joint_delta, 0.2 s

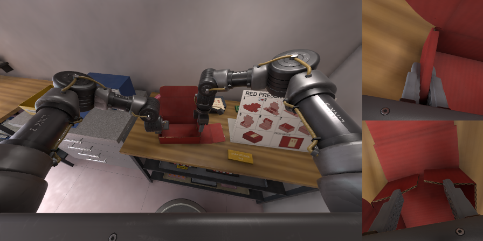R joints 96 11 -114 87 -67 7 75, 546 -109 83, 1 1 -100, -100 -2 -1, 60. L joints 88 15 -117 102 -61 -42 -4, 573 119 39, 56 1 -83, 1 -100 0, 9. Torso joints 736. Base. Head 0 50. Camera 120 -1 628, 65 0 -76, 0 -100 0

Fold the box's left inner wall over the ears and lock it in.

R499496498486500508491501 L501502502492505509489501 T498 B500500500
